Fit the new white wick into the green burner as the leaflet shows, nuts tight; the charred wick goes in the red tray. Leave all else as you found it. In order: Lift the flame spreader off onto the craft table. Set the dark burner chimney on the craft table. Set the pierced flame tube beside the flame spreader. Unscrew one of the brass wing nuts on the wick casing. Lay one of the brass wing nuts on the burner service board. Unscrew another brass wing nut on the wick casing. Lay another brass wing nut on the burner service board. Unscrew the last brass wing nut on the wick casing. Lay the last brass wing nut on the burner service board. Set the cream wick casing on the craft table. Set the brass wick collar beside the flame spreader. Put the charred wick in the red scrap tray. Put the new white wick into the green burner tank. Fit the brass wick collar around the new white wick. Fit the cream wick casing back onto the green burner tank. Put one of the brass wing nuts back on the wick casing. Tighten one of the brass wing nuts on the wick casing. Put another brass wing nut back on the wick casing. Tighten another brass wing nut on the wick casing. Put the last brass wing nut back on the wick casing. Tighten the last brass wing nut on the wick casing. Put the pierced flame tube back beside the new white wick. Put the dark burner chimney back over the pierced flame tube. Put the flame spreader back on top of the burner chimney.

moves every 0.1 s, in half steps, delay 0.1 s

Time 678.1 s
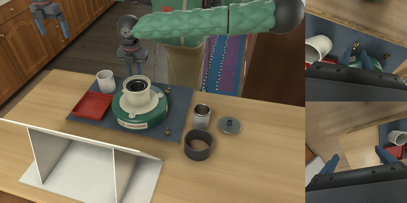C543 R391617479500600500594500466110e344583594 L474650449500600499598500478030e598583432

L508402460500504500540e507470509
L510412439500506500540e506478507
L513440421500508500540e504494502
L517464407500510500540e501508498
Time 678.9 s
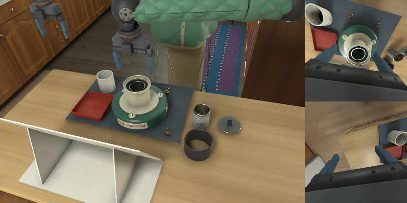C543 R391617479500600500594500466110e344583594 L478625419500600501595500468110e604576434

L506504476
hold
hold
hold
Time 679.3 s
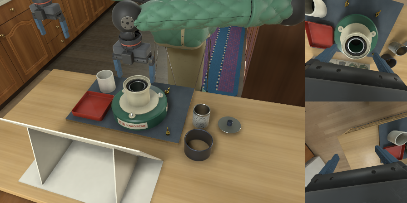C543 R391617479500600500594500466110e344583595 L479627411500600500594500466110e604578433

L502518501
L502540501
L504544502
L504538502
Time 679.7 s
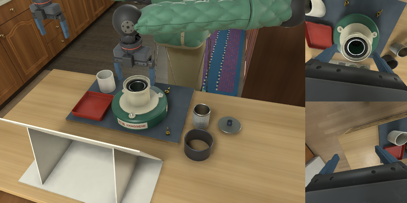C543 R391617479500600500594500466110e344583594 L479633411500600500594500466110e604582432

L503520503
hold
hold
hold
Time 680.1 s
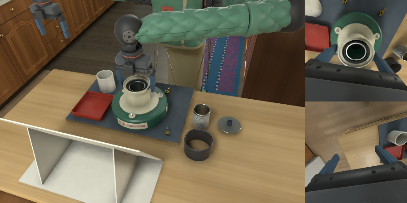C543 R391617479500600500594500466110e344583594 L479637412500600500594500466110e604583432

L503498499499500502460
L503498499499500502460
L504496502500500500460
L503496503500500500460
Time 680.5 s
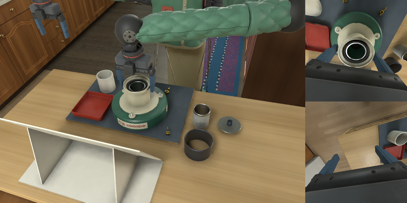C543 R391617479500600500594500466110e344583594 L479637411500600500594500466096e604584432

L503492503500500500490
L504472502500500500490e487490501
L502448501500500500490e485476505
L501420503
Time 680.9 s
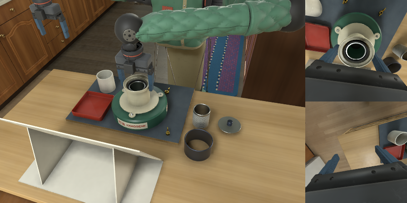C543 R391617479500600500594500466110e344583594 L479635411500600500594500466096e604582432

L504400502
L510394496
L520404489
L542440472e514482508
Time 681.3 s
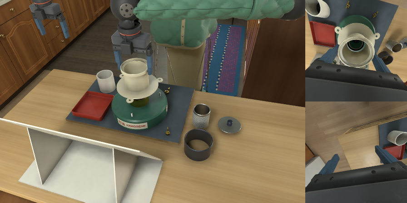C543 R391617479500600500594500466110e344583594 L480614411500600500594500466096e604572435

L566474456
L581502445
L586516440
L585522442e546530500
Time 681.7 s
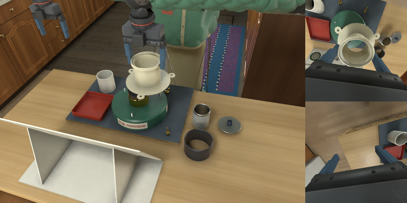C543 R391617479500600500594500466110e344583594 L492609402500600500594500466096e613573437

L585522442e547528502
L584520444e542528503
L585520442e540528504
L586522440e537526505
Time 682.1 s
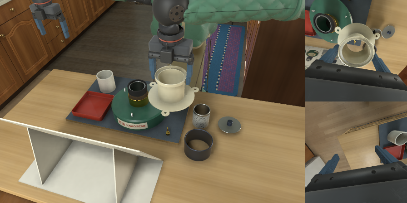C543 R391617479500600500594500466110e344583595 L512616387500600500594500466096e629579438

L585522442e533524505
L585520442e529524503
L585520442e525526502
L585520442e523524503
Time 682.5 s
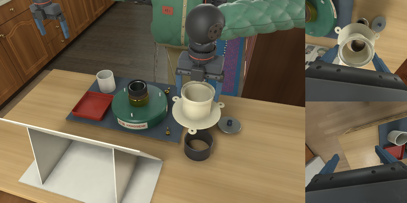C543 R391617479500600500594500466110e344583595 L531621374500600500594500466096e639584441

L584522444e522522505
L585520442e518522503
L582522443e513522501
L580532444e511526500
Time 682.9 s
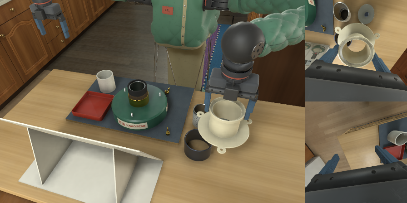C543 R391617479500600500594500466110e344584595 L549627360500600500594500466096e646588443

L575544449e506530496
L564562455e504534495
L548576468e498538490
L530578480e497538492
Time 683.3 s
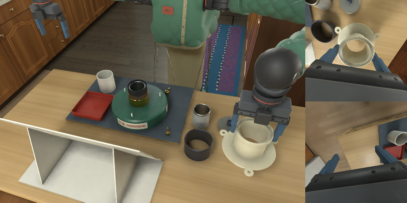C543 R391617479500600500594500466110e344583595 L564639349500600500594500466096e650595444

L514570493e491534490
L504552500
L501526503
L501506503
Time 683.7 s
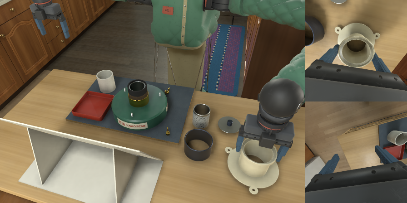C543 R391617479500600500594500466110e344584595 L567653347500600500594500466096e651599443

L501500503
hold
hold
L501500503500500500514
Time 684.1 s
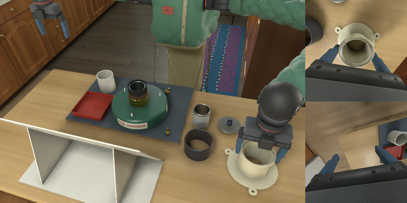C543 R391617479500600500594500466110e344584595 L567654347500600500594500466096e651600443

hold
hold
hold
L501492503
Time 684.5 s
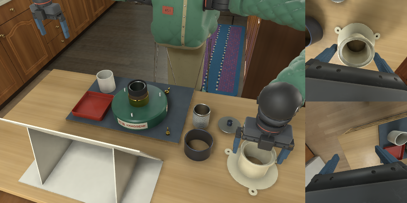C543 R391617479500600500594500466110e344584595 L567655347500600500594500466110e651600443

L501472503
L499448502
L493422506
L486404514500500500488
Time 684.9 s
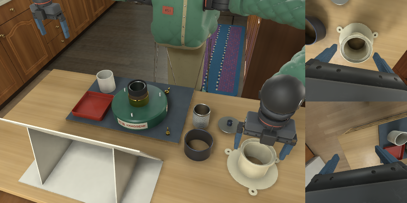C543 R391617479500600500594500466110e344584595 L567647348500600500594500466110e651598443

L467410527e471464492
L446424540e467466491
L430452553e466478488
L421476560
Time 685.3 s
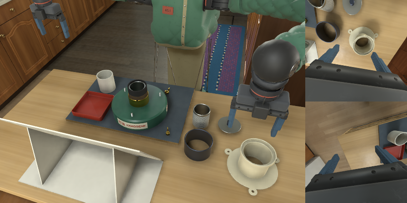C543 R391617479500600500594500466110e344584595 L558629354500600499594500466098e648590443

L415490564
L415496564
L415500564e456496481
L415500564e451492482
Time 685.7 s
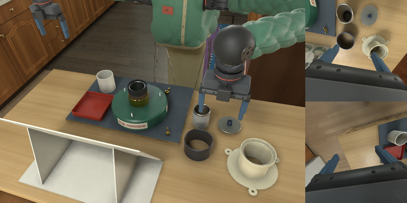C543 R391617479500600500594500466110e344583595 L536628369500600499594500466098e641587441

L417498565e449494481
L417498565e446498479
L417498565e443496481
L417500563e439496481
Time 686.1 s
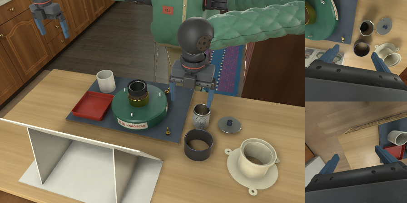C543 R391617479500600500594500466110e344584595 L517629384500600499594500466098e632585438

L417500563e437498480
L417500565e434498481
L417498563e429494483
L417498565e424496484
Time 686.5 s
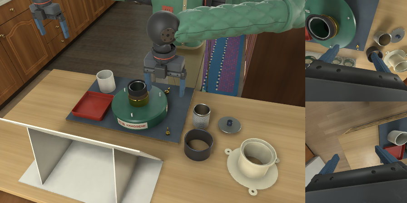C543 R391617479500600500594500466110e344583595 L498629397500600500594500466098e619582435

L417498563e424496485
L423500559e427500487
L442498545e439502490
L461498531e455500494
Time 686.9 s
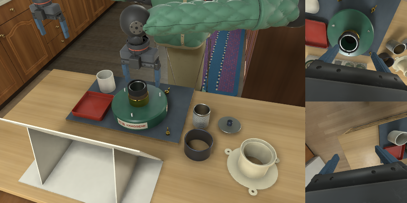C543 R391617479500600500594500466110e344583594 L483629409500600500594500466098e609580433

L482498516e474506496
hold
hold
hold
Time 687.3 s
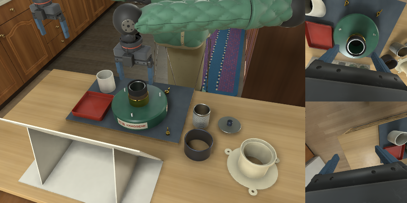C543 R391617479500600500594500466110e344583594 L479629411500600500594500466098e604580433

L501518503
L501544503
L504566502
L504574500
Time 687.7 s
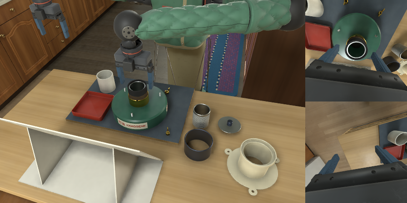C543 R391617479500600500594500466110e344583594 L479636412500600500594500466098e604582432

L504566502e489534491
L502546501
L501520503
hold
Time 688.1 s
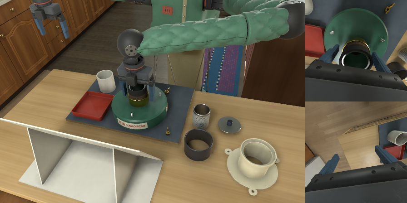C543 R391617479500600500594500466110e344583594 L479649411500600500594500466098e604588431

hold
hold
L504498500500500500460
L502498501500500500460
L502496501500500500460
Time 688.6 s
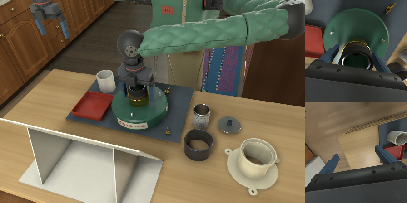C543 R391617479500600500594500466110e344583594 L479649411500600500594500466095e604589431

L502496501500500500460
L504492502500500500490
L503472503500500500490
L504444502499500502490
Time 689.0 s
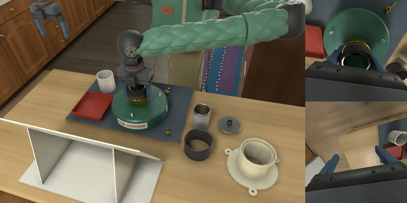C543 R391617479500600500594500466110e344583594 L479649411500600500594500466075e604589431

L504416502
L506400502500500500500e488462508
L514406502e494458510
L532426502
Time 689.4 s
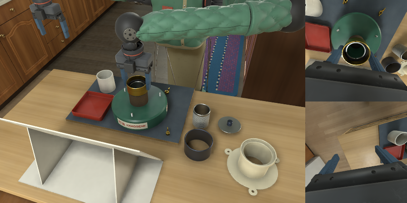C543 R391617479500600500594500466110e344583595 L479630412500600500594500466075e605579433

L563466505
L590502507
L606520505
L607524508e584524516
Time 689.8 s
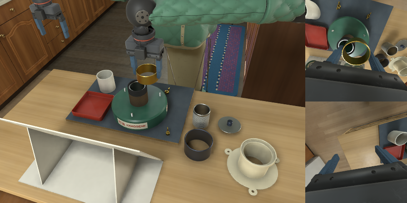C543 R391617479500600500594500466110e344583594 L492625412500600499594500466075e617579435

L609526509e591528521
L606526510e590530524
L605530509e586532527
L605536507e585534531
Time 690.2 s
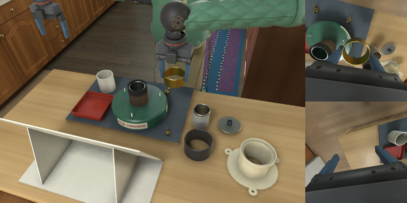C543 R391617479500600500594500466110e344583595 L515631414499600499594500466075e639584441

L597548506e576540530
L591562505e572544530
L574578505e553542524
L552588505e537544515
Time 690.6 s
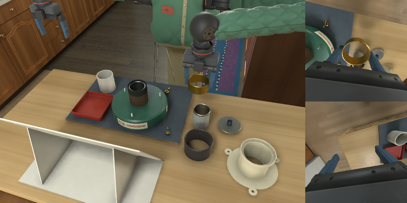C543 R391617479500600500594500466110e344583595 L538644415499600500594500466075e661594450

L533590503e519544506
L516578502e505536498
L507558503e496526494
L501530503e494516493
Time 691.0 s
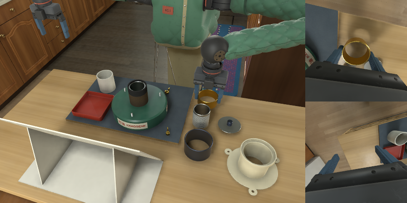C543 R391617479500600500594500466110e344583595 L544662415500600500594500466075e665601452

L501512503e492506494
Re502496490 Le492502494
L502500501
L502500501
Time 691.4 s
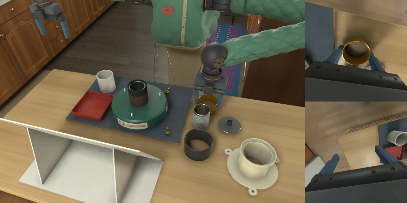C543 R391617479500600500594500466110e344583595 L544666416500600500594500466075e665602452

hold
hold
L502500501500500500518
hold
hold
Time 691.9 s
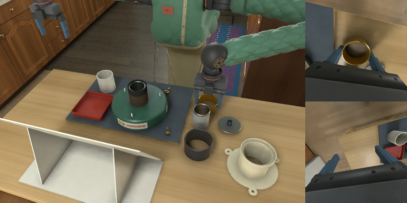C543 R391617479500600500594500466110e344583595 L544666415500600500594500466075e665602452

hold
hold
hold
L501484503
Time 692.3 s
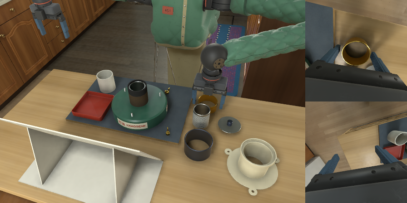C543 R391617479500600500594500466110e344583595 L544667415500600500594500466093e665602452

L501462503
L499436502
L496412500
L485400500e476462490
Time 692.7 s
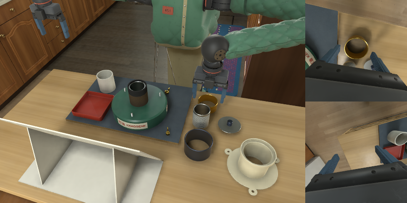C543 R391617479500600500594500466110e344583595 L544654415500600500594500466093e665598452

L472400499e466458483
L452406500e448458474
L434424498e428460465
L417442496e415466460
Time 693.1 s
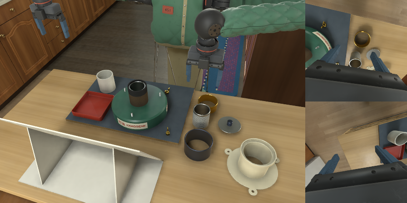C543 R391617479500600500594500466110e344583595 L536636415500600500594500466093e659591449

L406460496e401472457
L402476496e400480458
L398488496e396490459
L398496494e396492463
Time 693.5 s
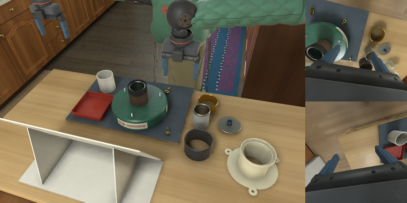C543 R391617479500600500594500466110e344583595 L511629413500600500594500466093e635583440

L398500494e392492468
L400500495e392496472
L400500495e393502475
L415500497e406504480
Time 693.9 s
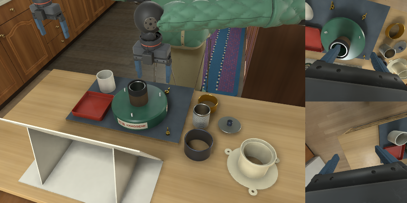C543 R391617479500600500594500466110e344583595 L488629412500600500594500466093e613580434

L440500499e429504488
L466498499
L489496500
hold
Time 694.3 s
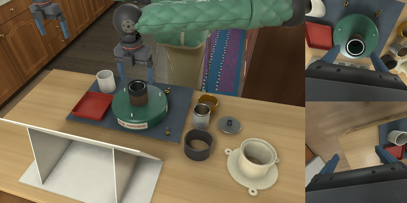C543 R391617479500600500594500466110e344583594 L479630411500600500594500466093e604580433

L504496502
hold
L501504503
L502518501
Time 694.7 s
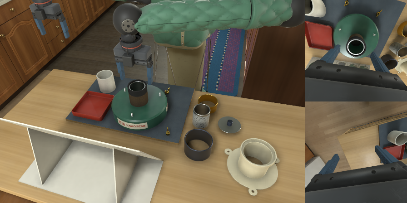C543 R391617479500600500594500466110e344583595 L479630412500600500594500466093e604580433

L504532502
L504544502
L502544501
L502534501
